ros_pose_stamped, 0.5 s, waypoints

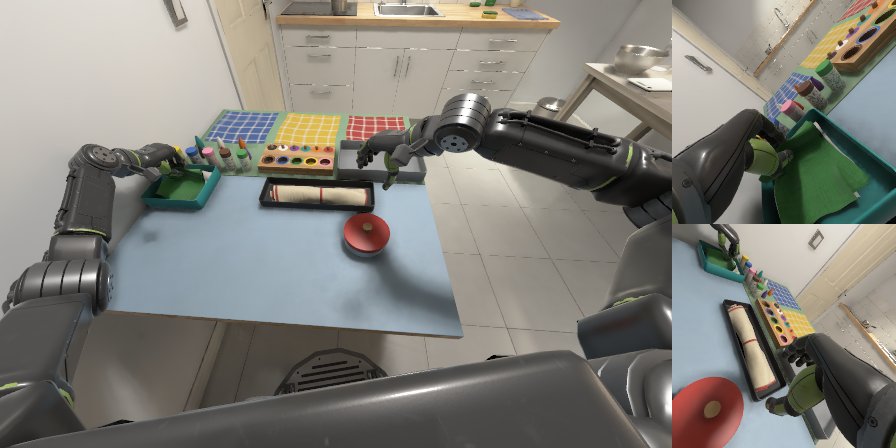R 501 -159 168, 14 9 -99, 84 51 17, 67, tips 15 6 124, 21 88 125, 4 88 125, -12 88 122, -27 90 109. L 718 393 62, 35 -1 -94, -86 39 -32, 0, tips 16 -42 123, 20 -56 126, 4 -53 126, -12 -47 122, -27 -49 109. Base. Camera 97 -10 519, 60 -9 -79, -14 -99 0
right_pose: {position: {x: 0.5011, y: -0.1593, z: 0.1679}, orientation: {x: 0.489, y: 0.868, z: 0.074, w: 0.041}}
right_gripper: {position: 0.0668}
right_thumb: {thumb_x: 0.0148, thumb_y: 0.0059, thumb_z: 0.1243}
right_index: {index_x: 0.0208, index_y: 0.0876, index_z: 0.1251}
right_middle: {middle_x: 0.0040, middle_y: 0.0878, middle_z: 0.1255}
right_ring: {ring_x: -0.0124, ring_y: 0.0876, ring_z: 0.1217}
right_little: {little_x: -0.0274, little_y: 0.0900, little_z: 0.1089}
left_pose: {position: {x: 0.7181, y: 0.3930, z: 0.0616}, orientation: {x: -0.543, y: 0.821, z: -0.102, w: 0.143}}
left_gripper: {position: 0.0000}
left_thumb: {thumb_x: 0.0160, thumb_y: -0.0420, thumb_z: 0.1230}
left_index: {index_x: 0.0196, index_y: -0.0561, index_z: 0.1258}
left_middle: {middle_x: 0.0042, middle_y: -0.0530, middle_z: 0.1256}
left_ring: {ring_x: -0.0124, ring_y: -0.0467, ring_z: 0.1219}
left_little: {little_x: -0.0275, little_y: -0.0491, little_z: 0.1094}
base: {forward: 0.0000, left: 0.0000, turn_left: 0.000}

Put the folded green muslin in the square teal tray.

right_pose: {position: {x: 0.5010, y: -0.1598, z: 0.1679}, orientation: {x: 0.490, y: 0.868, z: 0.075, w: 0.042}}
right_gripper: {position: 0.0672}
right_thumb: {thumb_x: 0.0148, thumb_y: 0.0060, thumb_z: 0.1243}
right_index: {index_x: 0.0208, index_y: 0.0877, index_z: 0.1251}
right_middle: {middle_x: 0.0043, middle_y: 0.0880, middle_z: 0.1249}
right_ring: {ring_x: -0.0129, ring_y: 0.0883, ring_z: 0.1214}
right_little: {little_x: -0.0273, little_y: 0.0901, little_z: 0.1093}
left_pose: {position: {x: 0.7336, y: 0.3895, z: 0.0487}, orientation: {x: -0.543, y: 0.820, z: -0.111, w: 0.146}}
left_thumb: {thumb_x: 0.0206, thumb_y: -0.0750, thumb_z: 0.1041}
left_index: {index_x: 0.0192, index_y: -0.0334, index_z: 0.1152}
left_middle: {middle_x: 0.0047, middle_y: -0.0416, middle_z: 0.1194}
left_ring: {ring_x: -0.0124, ring_y: -0.0466, ring_z: 0.1219}
left_little: {little_x: -0.0274, little_y: -0.0490, little_z: 0.1094}
base: {forward: -0.0002, left: 0.0001, turn_left: 0.000}
